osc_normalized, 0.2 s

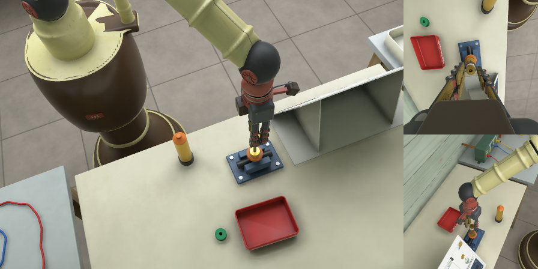R 491 504 184, 0 0 -100, -100 -8 0, 33. Camera 932 381 995, -50 -2 -87, 16 98 -11

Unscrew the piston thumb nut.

[0.000, 0.000, 0.000, 0.013, -0.011, -0.639, 0.71]
